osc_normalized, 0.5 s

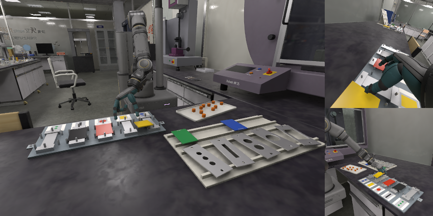R 464 -174 869, 49 -2 -87, -2 -100 1, 46, tips 13 -1 105, 13 79 105, 6 36 62. Base. Camera 1055 -261 1112, -87 34 -35, 37 93 -1

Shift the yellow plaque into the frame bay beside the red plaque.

[0.021, 0.231, -0.088, 0.000, -0.040, -0.002, -0.14, 0.000, 0.000, 0.000, 0.000, 0.000, 0.000, 0.000, 0.000, 0.000, 0.000, 0.000, 0.000]
